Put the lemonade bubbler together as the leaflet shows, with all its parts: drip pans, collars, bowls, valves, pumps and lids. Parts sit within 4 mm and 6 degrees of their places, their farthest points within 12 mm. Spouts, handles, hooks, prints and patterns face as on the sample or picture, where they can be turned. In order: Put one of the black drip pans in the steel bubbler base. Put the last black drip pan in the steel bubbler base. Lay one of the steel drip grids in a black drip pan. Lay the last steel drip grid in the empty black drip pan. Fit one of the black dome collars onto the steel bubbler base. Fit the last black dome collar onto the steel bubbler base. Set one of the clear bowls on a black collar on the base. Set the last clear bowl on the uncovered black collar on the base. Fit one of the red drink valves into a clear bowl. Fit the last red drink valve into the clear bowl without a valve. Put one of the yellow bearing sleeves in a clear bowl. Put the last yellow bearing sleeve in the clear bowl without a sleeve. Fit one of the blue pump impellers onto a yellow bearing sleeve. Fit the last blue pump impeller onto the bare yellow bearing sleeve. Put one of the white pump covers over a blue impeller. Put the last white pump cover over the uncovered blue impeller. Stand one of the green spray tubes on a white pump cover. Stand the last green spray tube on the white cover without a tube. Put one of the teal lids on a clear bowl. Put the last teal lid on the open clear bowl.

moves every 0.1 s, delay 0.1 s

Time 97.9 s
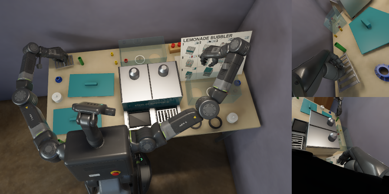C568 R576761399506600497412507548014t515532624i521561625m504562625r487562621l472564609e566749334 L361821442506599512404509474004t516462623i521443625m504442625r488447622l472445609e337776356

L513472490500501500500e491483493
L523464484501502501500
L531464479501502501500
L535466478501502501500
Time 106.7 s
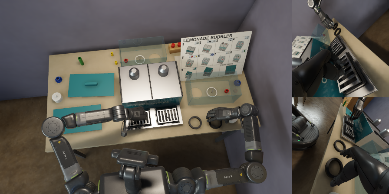C568 R601824338500600500401500515095t515491624i521601626m504603625r487603622l472602603e618777263 L486818341498598518400500491003t515462624i520444625m504443625r488448622l472446609e389753312

L496507503493499494500
L497508503494499495500
L498506501497500497500
L499504499
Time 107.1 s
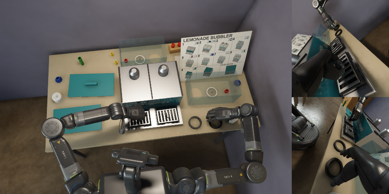C568 R601824339500600500401500515095t515491624i521601626m504603625r487603622l472602603e618777263 L485822342506599509401506490003t515462624i520444625m504443625r488448622l472446609e386760312

hold
L499500499
hold
L499500499
hold
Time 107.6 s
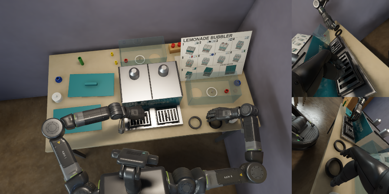C568 R601824338500600500401500515095t515491624i521601626m504603625r487603622l472602603e618777263 L485822342506599509401507490004t515462624i520443625m504443625r488448622l472446609e386761312

Lt500494498i500504498m500502499
L499498499t501500500i500501500m500501500
L499497499t500501500i500499500m500499500r500499500l500499500
Lt500502500i500498500m500498500r500498500l500498500
Lt500502500i500498500m500497500r500497500l500497500
Lt500502500i500497500m500497500r500496500l500496500
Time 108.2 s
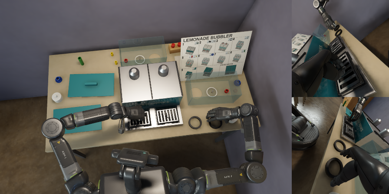C568 R601824339500600500401500515095t515491624i521601626m504603625r487603622l472602603e618777263 L485822342506599509401507490009t515465624i520441625m504440625r488446622l472444609e386760312

Lt500503500i500496500m500497500r500495500l500495500
Lt500503500r500491500l500493500
Lm500498500r500493500l500493500
R500500499t500499500i500503499m500501500r500501500 L499498499
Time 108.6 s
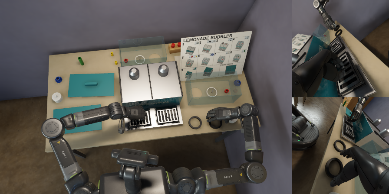C568 R601824339500600500401500515095t515491624i521601626m504603625r487603622l472602603e618777263 L485822342506599509401507490015t515468624i520437625m504438625r488437622l472436609e386760312

R500506499 L499491499t500501500e500493499
R500513499 L496482498500499500500t500501501
R500515498 L485472496499497500500
R500513498t500504501i500500499m500497500r500498500 L472466494498494501500
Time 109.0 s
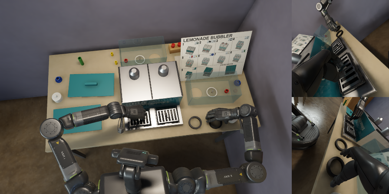C568 R602829338500600500401500515096t515490624i521601626m504604625r487604622l472602603e618777263 L483815342506599509401507489017t515469624i520437625m504437625r488437622l472435609e384757310

R499508498t500506501i500498500m500495500r500496500l500499501 L462465492498492501500e471482474
R499503499m500495500r500496500 L457466490498491501500e468484469
Rm500495500r500496500l500498501 L455468490498490502500e469486467
Ri500503498m500495500r500496500l500496502 L454468490498490502500e472490467
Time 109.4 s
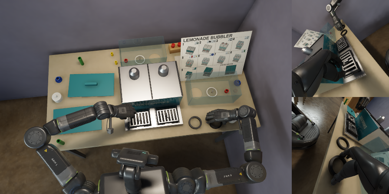C568 R602832338500600500401500515086t515496625i521595627m504598625r487600622l472600604e618777263 L466801339503600507403505476017t515469625i520437625m504437625r488437622l472435609e370750297

Ri500504498m500495500r500496500l500496502 L455468490497490502500e473492465
Rt500496500i500509498m500495500r500496500l500495502 L455467490497490502500e476493465
Rt500495499m500495500r500495500l500495502 L455468490497490502500e479495466
Rm500495500r500495500l500497501 L454468491498490502500e481497466
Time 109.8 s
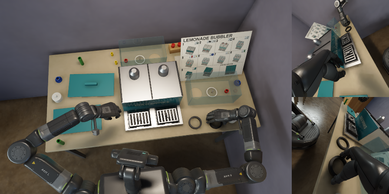C568 R602832338500600500401500515087t515493625i521600626m504592625r487594622l472593608e618777263 L447788335500600503408501461017t515469625i520437625m504437625r488437622l472435609e360748282

Rm500495500r500495500l500496501 L455467491498490502500
R500499499m500495500r500495500l500491501 L455467490497490502500
Rm500495500r500495500 L455467490497490502500
Rm500495500r500495500l500494500 L455468490498490502500
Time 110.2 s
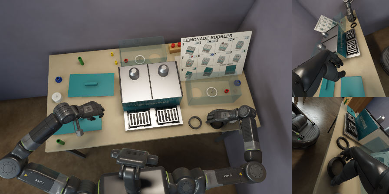C568 R602832338500600500401500515086t515492624i521602625m504585625r488587622l472584609e618777263 L425773331497600499415497447016t515469625i520437625m504437625r488437622l472435609e353748270

Rm500495500r500495500l500494500 L455468491498490502500e493499478
R499498499m500495500r500495500l500494500 L455468491498491502500e495498481
R499495499t500510502i500497501m500498500r500504500l500504501 L460472491498492501500e497498486
R499491499t501534503i500486503m500494498l500511500 L467478492498493501500e498498489
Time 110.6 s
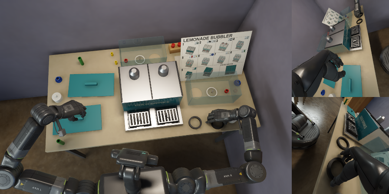C568 R602831338500600500401500515084t515492624i521601626m504582626r488583622l472580610e618777263 L410762328496600497422495437016t515469625i520437625m504437625r488437622l472435609e350748261

R499486500t502554498i499474504m500488497 L479490495499495501500
R500485500t502555494i499474502m500480495 L490501498
R500488500i500479501m501473494
R500492499t500548493m501472494 L499501499
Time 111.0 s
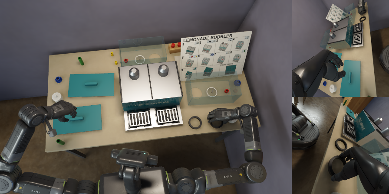C568 R602826338500600500401500515071t516504627i520591628m504589626r487588622l472590609e618777263 L404761327495600496425493434016t515469625i520437625m504437625r488437622l472435609e349749259

L499499499
hold
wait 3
R500499499t499548493
hold
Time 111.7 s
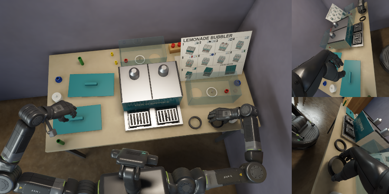C568 R602826338500600500401500515071t516504627i521591628m504589626r487588622l472590609e618777263 L404761327495600496425493434016t515469625i520437625m504437625r488437622l472435609e349749259

hold
hold
R496492502500501500500
R492484505500502500500
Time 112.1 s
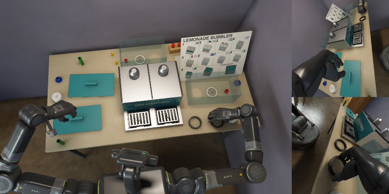C568 R602825339500600500401500515071t515504627i521591628m504589626r487588622l472590609e618777263 L404761327495600496425493434016t515469625i520437625m504437625r488437622l472435609e349749259

R486471510500504500500
R481462513500506500500
R478456516500507500500
R476454517500508500500
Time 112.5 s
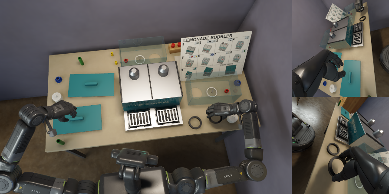C568 R594809345500600500403500524071t515504627i521591628m504589626r487588622l472590609e617773267 L404761327495600496425493434016t515469625i520437625m504437625r488437622l472435609e349749259

R474456519500509500500
R470459522500510500500
R466467526500511500500
R462475529500512500500
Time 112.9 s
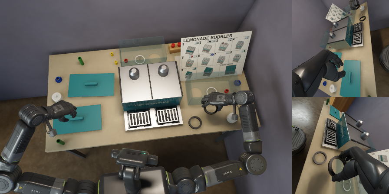C568 R583795354500600499407501537071t515504627i521591628m504589626r487588622l472590609e615766276 L404761327495600496425493434016t515469625i520437625m504437625r488437622l472435609e349749259

R460481530500513501500e489479523
R460481530501514501500t499547493i499479500e487477525
R460481530501514500500e485477525
R460482530500513500500e482478527
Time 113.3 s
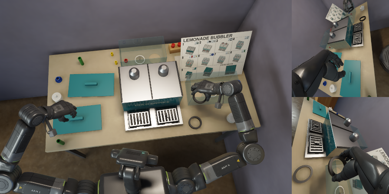C568 R566787368500600499416500554071t514504627i520590628m504589626r487588622l472590609e610757286 L404761327495600496425493434016t515469625i520437625m504437625r488437622l472435609e349749259

R460481531500513500500e479478528
R460482531500514500500e476477528
R460481530501514500500e474478527
R460481530501513500500e470477527
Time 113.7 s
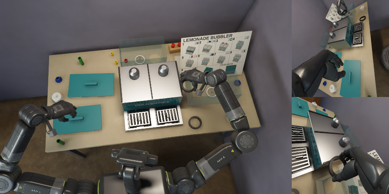C568 R547779383500600499430501571071t513504626i520590628m504589626r487588622l472590609e600747298 L404761327495600496425493434016t515469625i520437625m504437625r488437622l472435609e349749259

R461482530500513500500e466477527
R460482531500513501500e463479526
R459485531501514501500e460481526
R460490531501514500500e457485526
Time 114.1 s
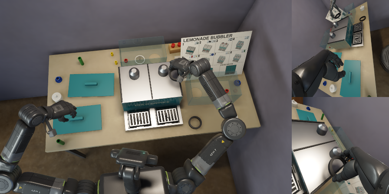C568 R532773395498600498443501582071t513504626i520590628m504589626r487588622l472590609e585738310 L404761327495600496425493434016t515469625i520437625m504437625r488437622l472435609e349749259

R466495527501512500500e461489521
R473502521500509500500t502547494
R484505512501506500500
R495507503
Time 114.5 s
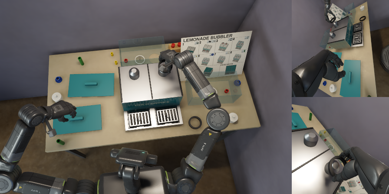C568 R520774405499600499456501590071t513504627i520590628m504589626r487588622l472590609e572735317 L403761327495600496425494434016t515469625i520437625m504437625r488437622l472435609e349749259

R501504499
hold
hold
hold
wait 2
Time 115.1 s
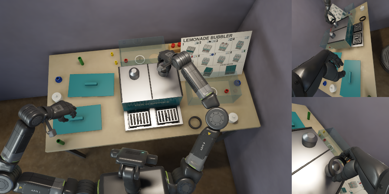C568 R520775405499600499456500590071t513504626i520590628m504589626r487588622l472590609e572736317 L403761327495600496425494434016t515469625i520437625m504437625r488437622l472435609e349749259

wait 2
R502499499
hold
Rt503546494i499479500
hold
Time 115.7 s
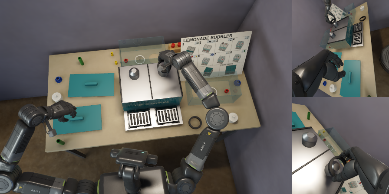C568 R521775405499600499456500590071t514503627i520590628m503589626r487588622l472590609e572736317 L403761327495600496425494434016t515469625i520437625m504437625r488437622l472435609e349749259

hold
R500505498
R500511498499500500500
R501513498
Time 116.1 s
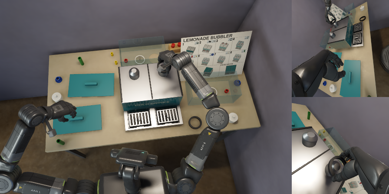C568 R521777405499600499456501590071t515503627i520590628m503589626r487588622l472590609e573737317 L403761327495600496425494434016t515469625i520437625m504437625r488437622l472435609e349749259

R501510499
R501508499
R500506499
R500508499
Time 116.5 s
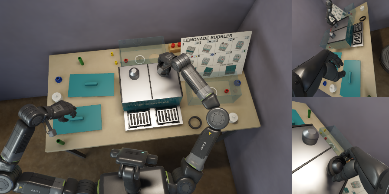C568 R521780405498600499456500590071t515503627i519590628m503589625r487588622l472590609e574738318 L403761327495600496425494434016t515469625i520437625m504437625r488437622l472435609e349749259

R501511499
R501516499t500546494m502473495
R501521499
R501525498e501506503
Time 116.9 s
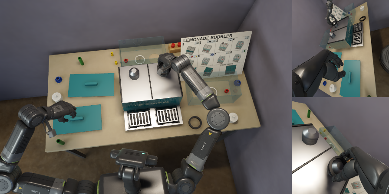C568 R520783405498600500456499590071t514503626i520589628m504588625r487588622l472590609e574739318 L403761327495600496425494434016t515469625i520437625m504437625r488437622l472435609e349749259

R501525498e502505501
R502524498
R502524498
R502523498
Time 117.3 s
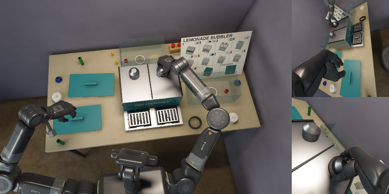C568 R520790405498600500456500590071t513503626i520589628m504588625r487588622l472590609e575741318 L403761327495600496425494434016t515469625i520437625m504437625r488437622l472435609e349749259

R502521498
R502517498
hold
Rt505553492i500481501m500479496
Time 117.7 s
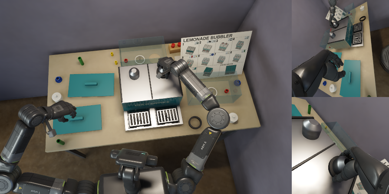C568 R520792405498600500456500590071t512503626i520589628m504589625r487588622l472590609e576742319 L403761327495600496425494434016t515469625i520437625m504437625r488437622l472435609e349749259

hold
hold
R501505499
R501500499t503539497i500484501m501483498
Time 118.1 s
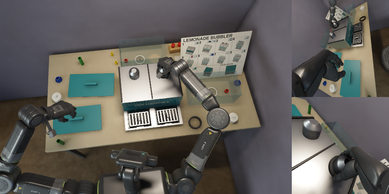C568 R521792405498600499456500590071t513504627i520591628m504590625r487588622l472590609e575742319 L403761327495600496425494434016t515469625i520437625m504437625r488437622l472435609e349749259

R501499499t501513501i500494501m500494500
Rt500499500i500501500m499500500
Rt499499500m500501500r500502500l500502500
Rt500499500i500501500m500502500r500503500l500502499
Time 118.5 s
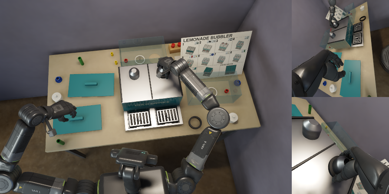C568 R520791405498600499455501590076t513501626i520593628m503591625r487589622l472591609e576742319 L403761327495600496425494434016t515469625i520437625m504437625r488437622l472435609e349749259

Rt500499500i500501500m500502500r500503500l500503499
Rr500502500
hold
Rt500501500
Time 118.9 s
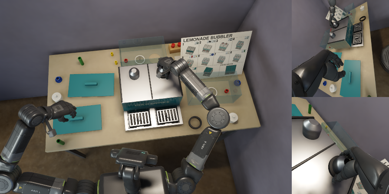C568 R521792405499600498456501590078t513500626i521594628m503593625r487592622l472593608e576742318 L403761327495600496425494434016t515469625i520437625m504437625r488437622l472435609e349749259

Rt500502500
hold
hold
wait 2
R500491499t499501500i499499500
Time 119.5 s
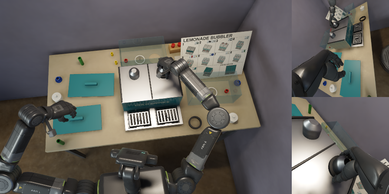C568 R521791405499600498456501590077t513502626i520594628m503593625r487592622l472593608e576742318 L403761327495600496425494434016t515469625i520437625m504437625r488437622l472435609e349749259

R501481498t499503501i499498500m500499500r500499500l500499501
R504467494500498500500e498488495
R510459488500495500500t501497499i501504499m500503500r500504500l500503499e504488491
R519461476500490500500t502493499i501507499m500508500r500510500l500508497e518493484
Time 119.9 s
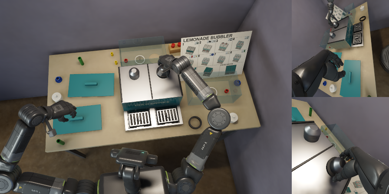C568 R523778401499600498451501587077t513502626i520595627m503595625r487594622l472595607e576738316 L403761327495600496425494434016t515469625i520437625m504437625r488437622l472435609e349749259

R528474465500486500500t502491498l500508496e532502478
R534490458500483500500t502493499i501503499e540509473
R535503456500482500500i500502499e541516472
R535512456500481500500i500502499e540522471
